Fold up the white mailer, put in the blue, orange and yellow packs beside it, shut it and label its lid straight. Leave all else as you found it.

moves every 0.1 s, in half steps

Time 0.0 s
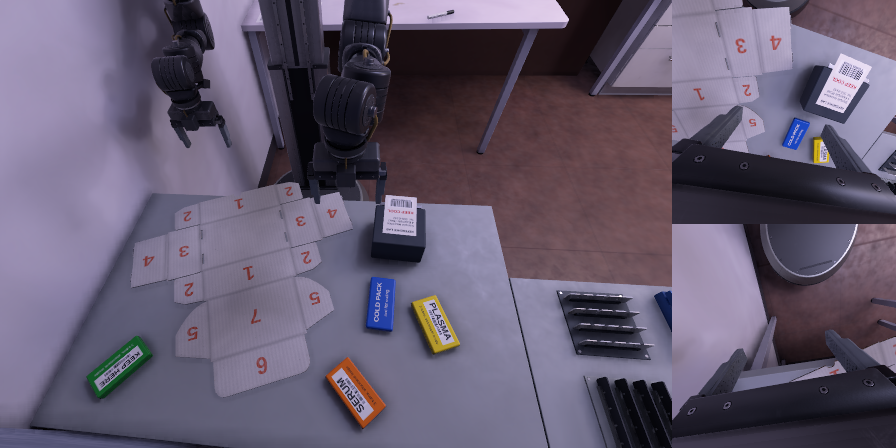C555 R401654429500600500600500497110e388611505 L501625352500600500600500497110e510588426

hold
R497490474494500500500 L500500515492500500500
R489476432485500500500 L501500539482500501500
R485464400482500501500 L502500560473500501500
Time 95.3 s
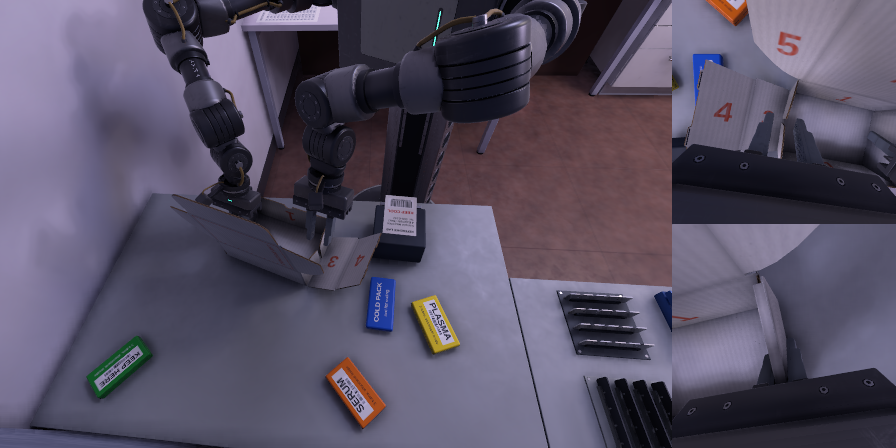C555 R430671364487594470408500539009e413574429 L486644342485593465408500539029e541554342

L573428474528500488500e589420471
L589454465521500489500e595442468
L600480456514500494500e605468460
L604498452508500497497e609490459
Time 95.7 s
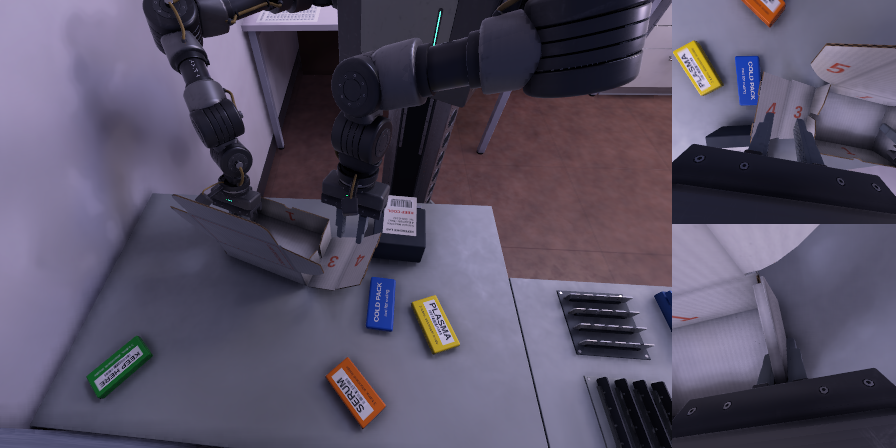C555 R430671364487594470408500539009e413574429 L504635335490597477408500539029e560542335

L607510449
R498524496 L601520452503500497500
L575546463
L547574475503498497500
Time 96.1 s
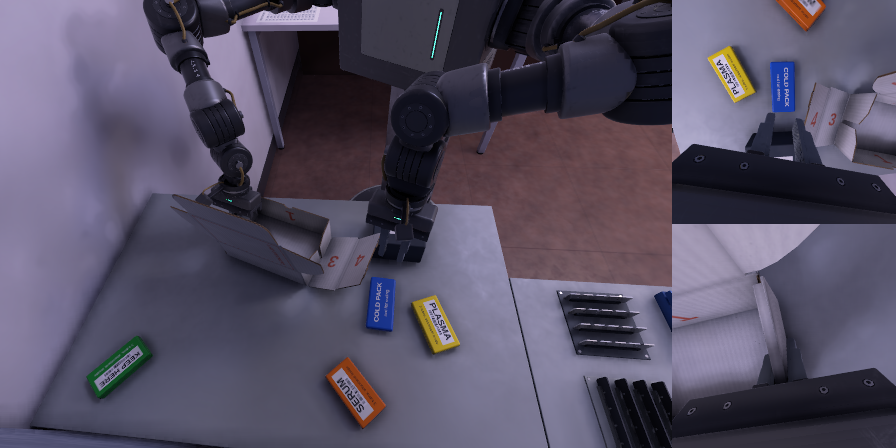C555 R431671364487595470408500539009e413574429 L522641328491597479408500539026e579545328

L522592488
L510592493
L501562496e491538492
L498528496
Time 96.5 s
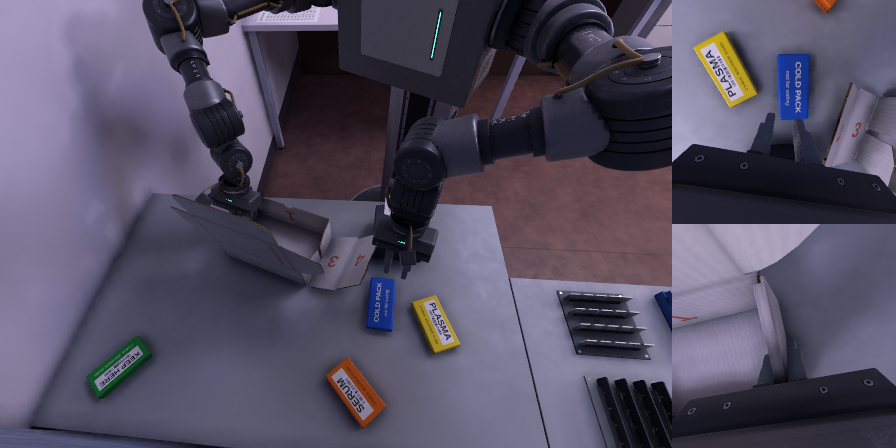C555 R431671364487595470408500539009e413574429 L525656326492598479408500538026e580557325

hold
hold
hold
L459496512506504511512
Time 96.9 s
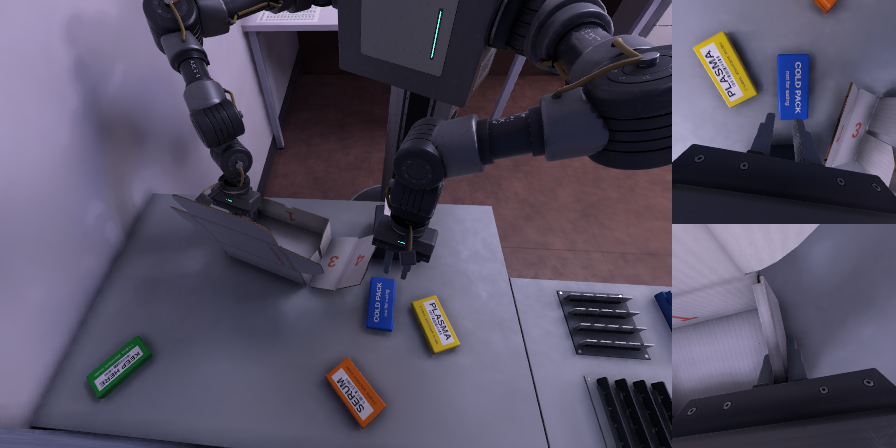C555 R431671364487595470408500539009e413574429 L525656327491597479408500539026e580556325

L423490527509506522524
L405490535512508528500
L407492534514508529520e494520497
L416502529519510539500e525536490
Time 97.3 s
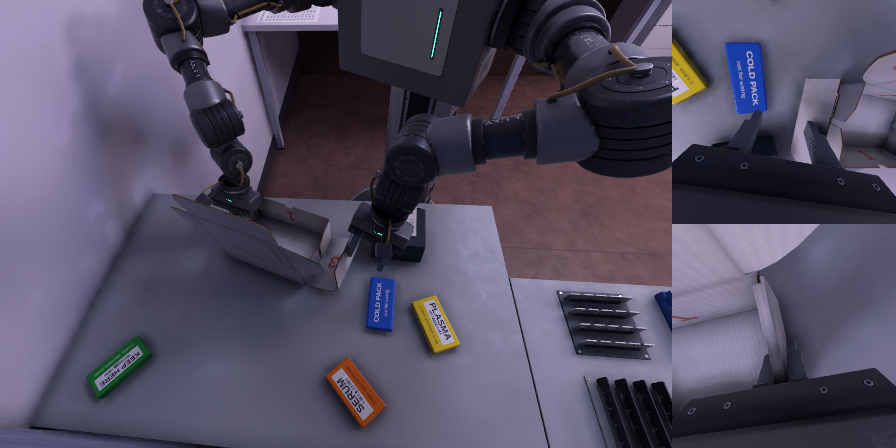C555 R431671364487595470408500539009e413574429 L507653334471595489412479542059e578559325

L423512524520512549506e556564484
L434518521520512549500
L440518518517510543500
L440512518511508529500
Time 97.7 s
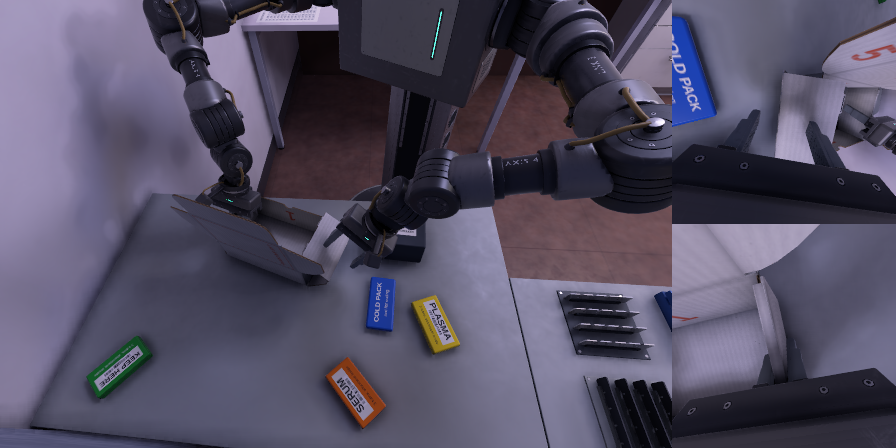C555 R431671364487595470408500539009e413574429 L494655339443582503427448544065e588572322

L441508519506504514500
L443500521500500497500
L446500518495496487495
R498524496 L446498518489496482500
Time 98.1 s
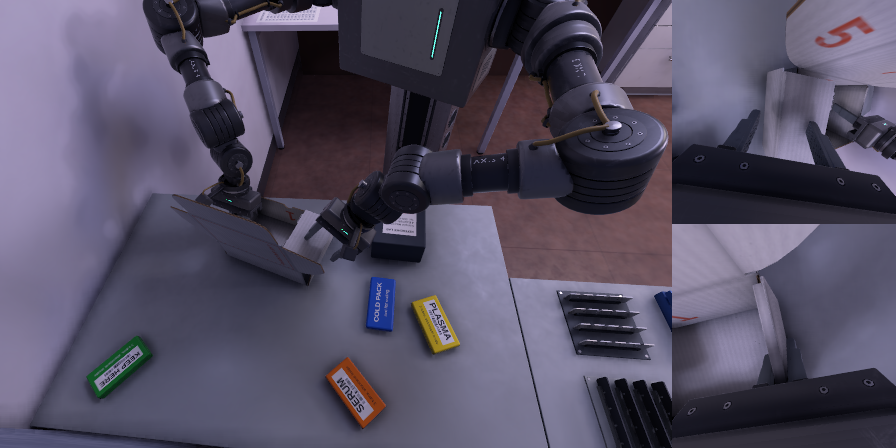C555 R431671364487595470408500539009e413574429 L483655343445583503426449544061e579574323

L448506515486494479488e395464528
L461524507482492472500
L477542501479488464491
L493554493476488464500
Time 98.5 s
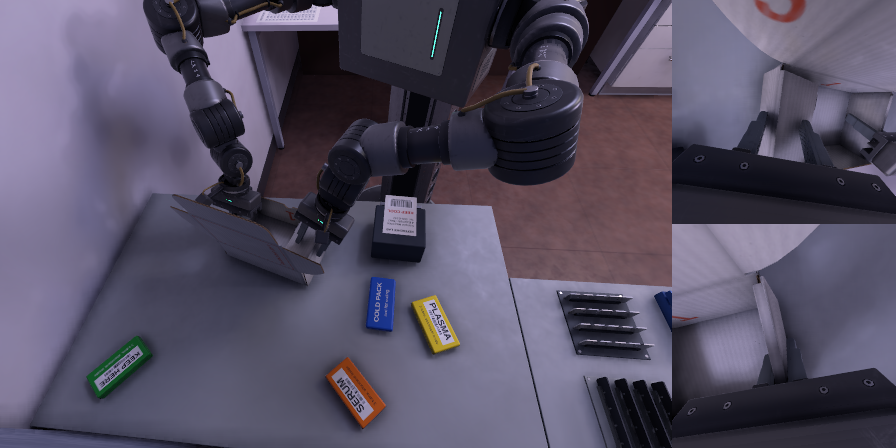C555 R431671364487595470408500539009e413574429 L478658345463592488415472544045e557568330

L495560493477490468493
R498524496 L497564492481492474500
L497560492484492479476
L508540488487492482500
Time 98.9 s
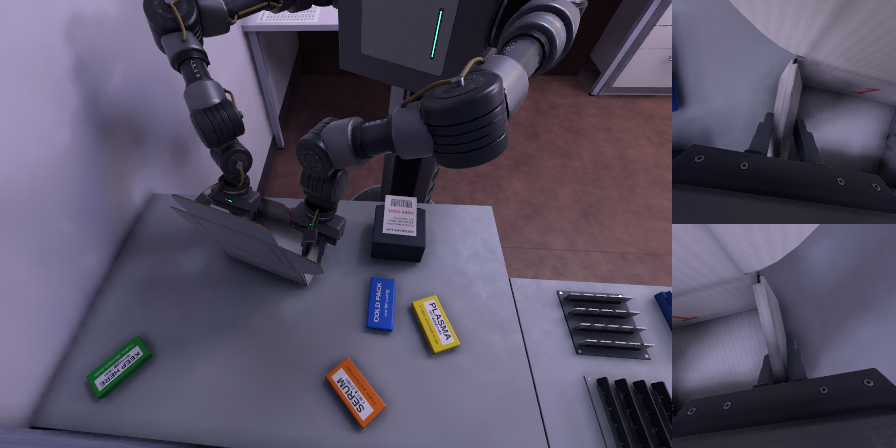C555 R430671364487595470408499539009e413574429 L479668343482594472409495541023e540570340

R498524496 L509520490491494486490
L504514493495496493490
L502512491500500497491
L504510493500500500481
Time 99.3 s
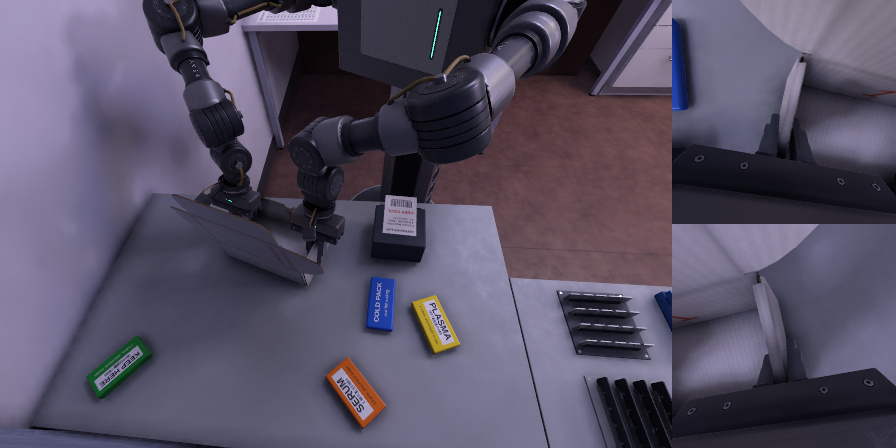C555 R430671364487595470408500539009e413574429 L481669342487594469408501539012e536571343

R498524496 L501508493
hold
L496504496
hold
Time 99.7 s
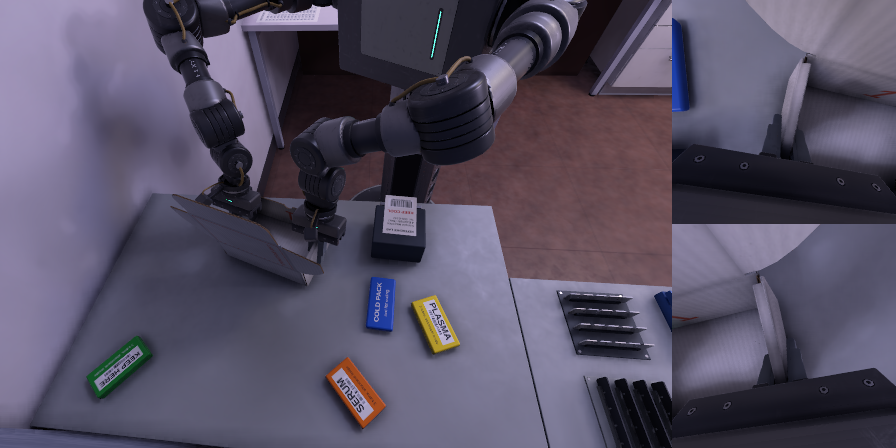C555 R430671364487595470408500539009e413574429 L481669342487594468408500539009e536571342

L496506496
L496512496
L497522497501500499506
L497528497
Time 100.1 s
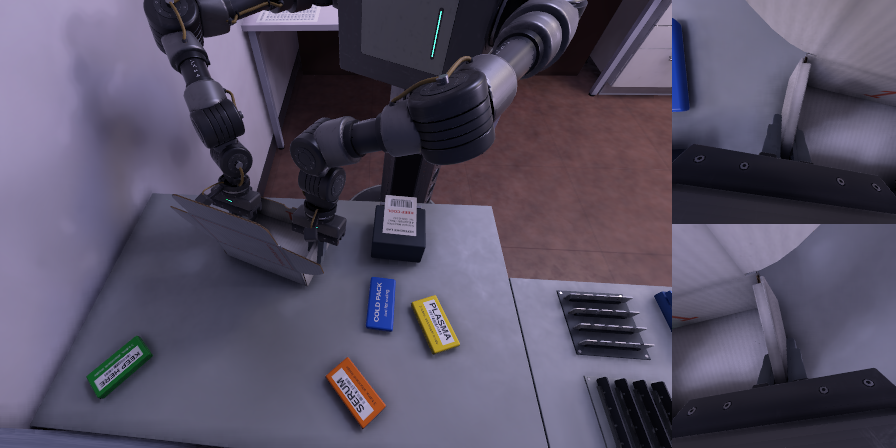C555 R430671364487595470408500539009e413574429 L481669342487594468408500539010e536571343

L497534497
L497534497
R498524496 L496536496
L496534496499500501500
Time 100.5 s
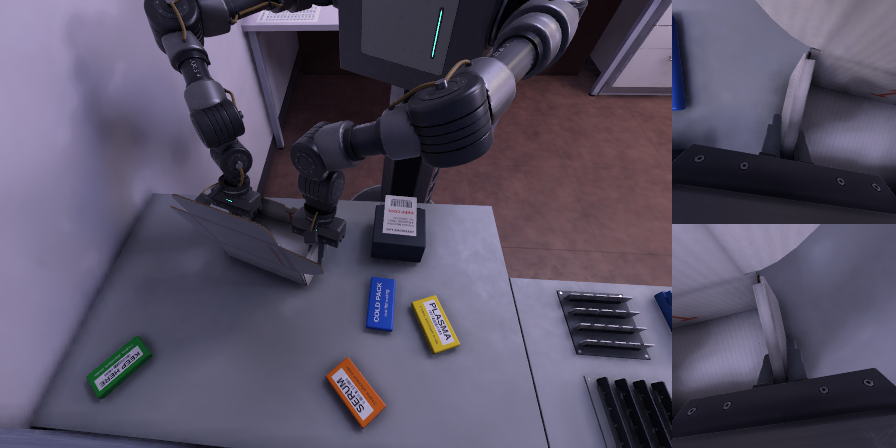C555 R430671364487595470408500539009e413574429 L481671342488595470408500539010e536573343

L494532495
hold
L494528495496502502504
hold
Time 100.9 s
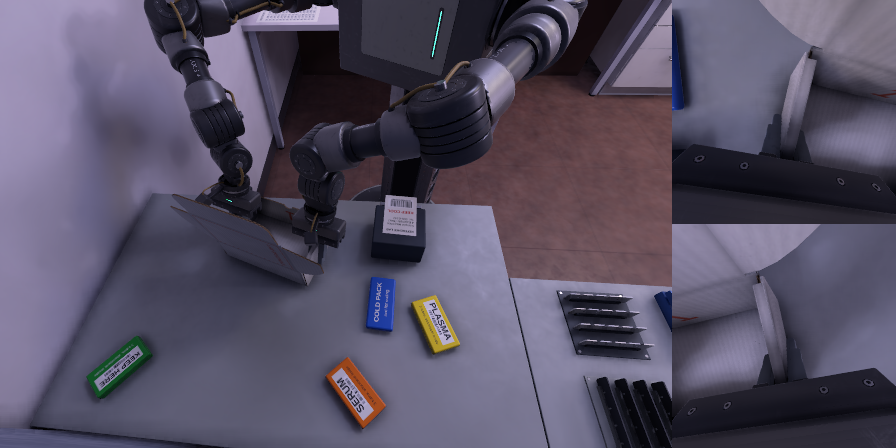C555 R430671364487595470408500539009e413574429 L481671342488595470408500539010e536573343

hold
hold
hold
R498514496 L494514495496500502490
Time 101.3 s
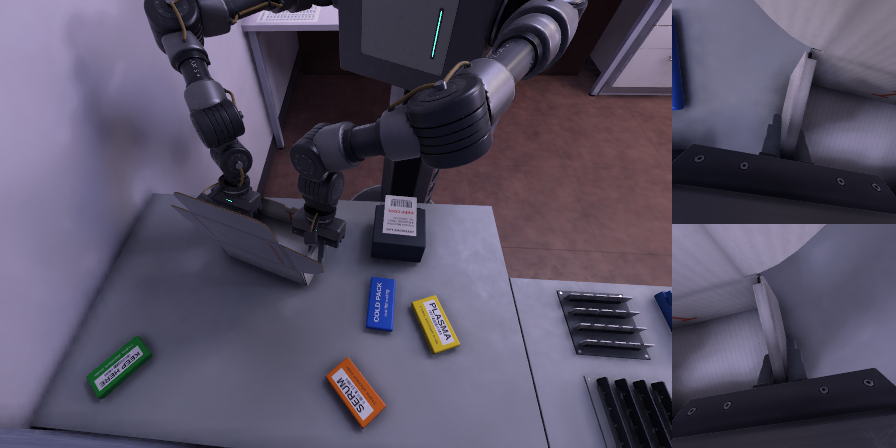C555 R430671364487595470408500539009e413574429 L481671342488595470408501539009e536573343

R500504497 L494504495496502502500
R507496504497504500500 L498496493497506503500e507486495
R516492512497508500500 L505490494497510503500
R528492520497512500500 L514490497499514501500
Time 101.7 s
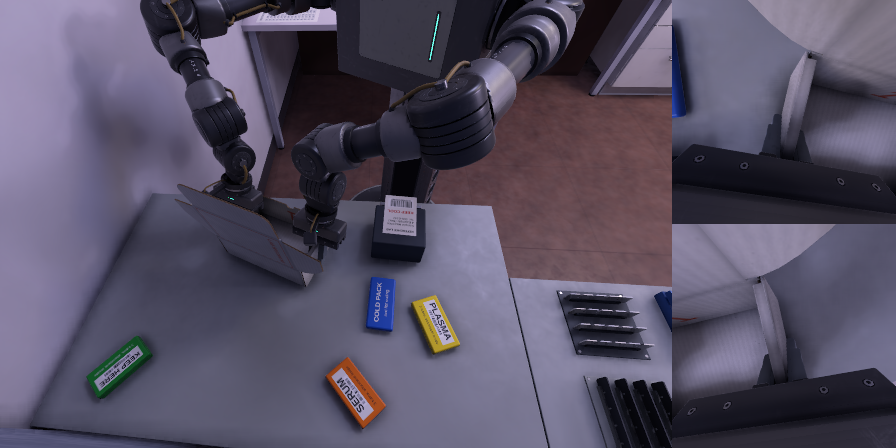C555 R432670365485594470410500544009e412573430 L481670341486594470410501543009e537571342

R534494525497516500500 L515494498499516501500
R535500527500518500500 L514502497500518500500
R534506525500516500500 L513508495501518501500
R529508521500514500500 L511510497501516501500
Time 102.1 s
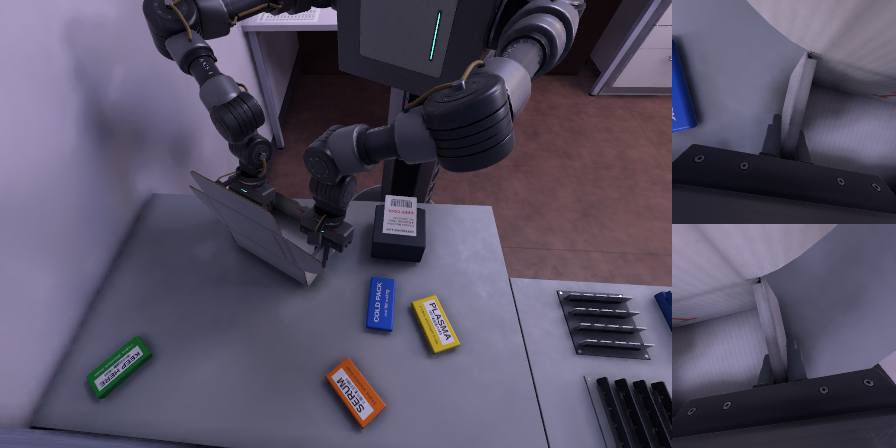C555 R438670370481594471416500555009e414574428 L484670340482594471416501554009e541570339

R526508519500512500525 L510510498501512501525
R518506513
L503506500500502500500
hold
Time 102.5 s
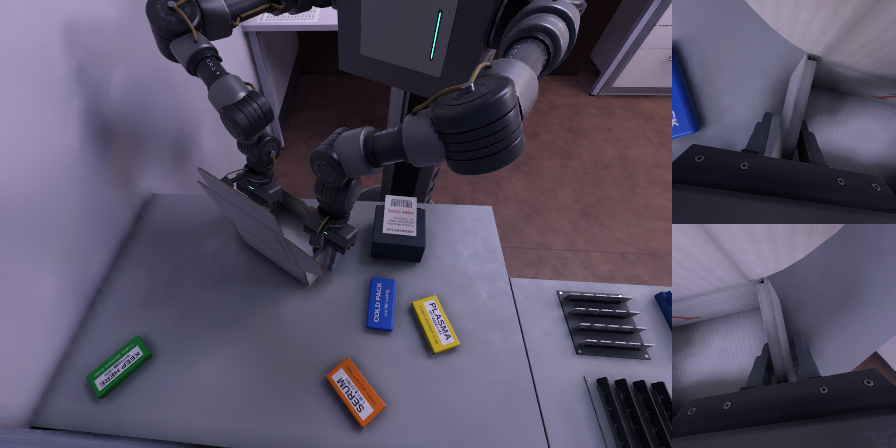C555 R441671373480594473419500558034e415574426 L485671340481594472418500558034e544570337

L500508500500500500500
hold
hold
hold
R499462499e500466503 L500478500
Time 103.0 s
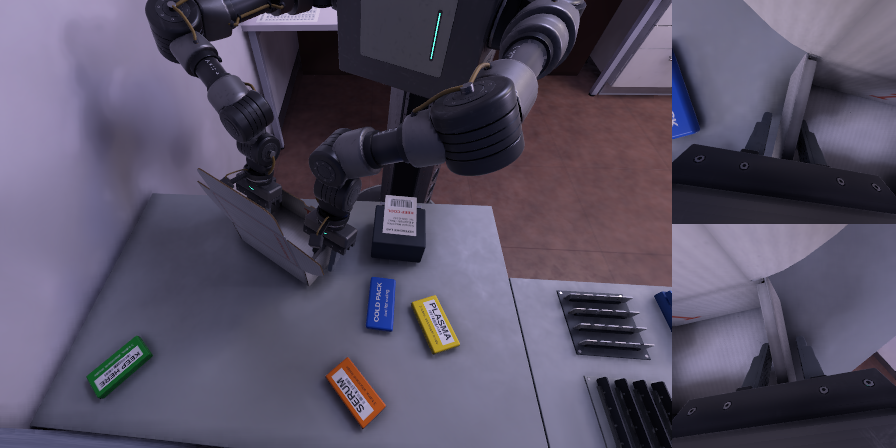C555 R441671372481594473418500558034e415574426 L485671340481594473419500558034e544570337

R497420500e499434507 L500450500
R499390499 L499428499
R500390503500498500500 L501426501
R499410501506480500500 L504428498
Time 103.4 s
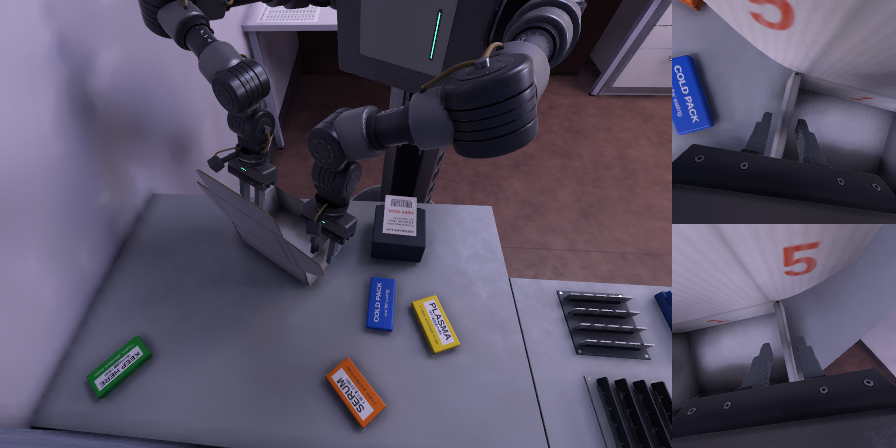C555 R441652373481594472418500557034e415560429 L485659340480594472418500558034e545561337

R497428500510458501503 L505432494501498499506
R497446500513438501500 L518446484506492497500
R499452501516428501504 L536462473510486495513
R497454503516424501500e494462527 L552480464514480494500e547482478
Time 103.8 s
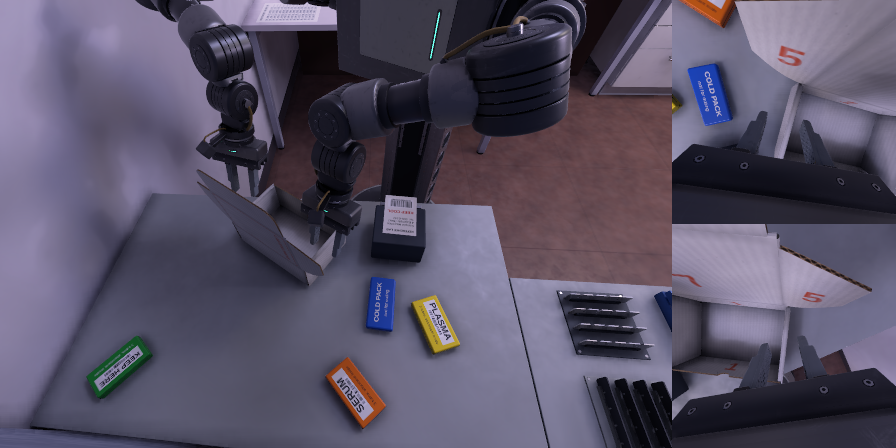C555 R441640373490596474403496523038e412552435 L489648338483595475416500554047e551553336

R499454501516424501500 L558494458517476494507e550488478
R496456504516424501500 L559502457518476492500e549500477
R496458504517424499504 L558502458518476492506e549506477
R492460503517424499500 L558502458518476492500
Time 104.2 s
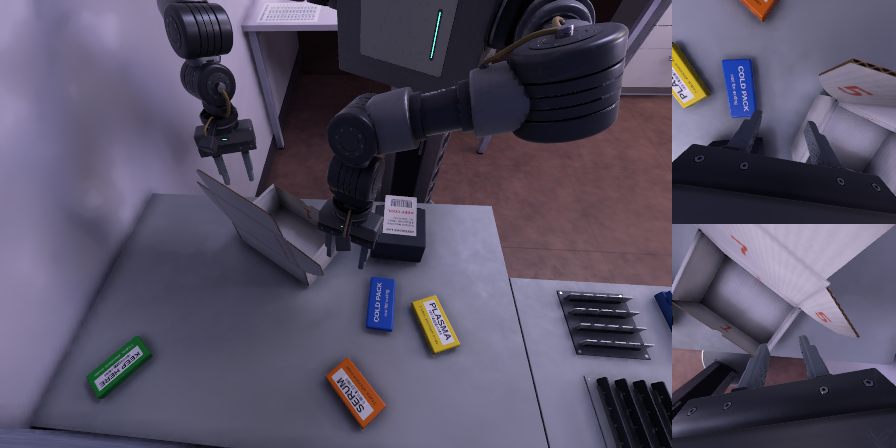C555 R440631374501599483405496470042e413544438 L500647329491598484408498539060e561552331

R490464502516424501500 L559502459517476494508
R489468500516424501500 L559504459517476494500
R484470496516428501500 L556506459515478492504
R464470483513454495500 L548522465514480494500
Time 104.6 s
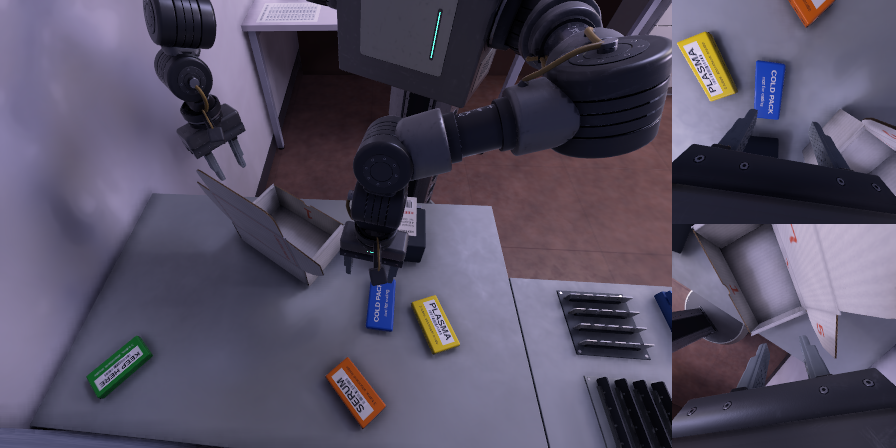C555 R437624374507600497432502427042e419538434 L512647321498600495403499523072e570554328

R441468467511482488494 L538538470511484494500
R423480454509502484500 L521558484
R421494447508510486500 L507562493
R448500463502508491500 L503544500500500500500
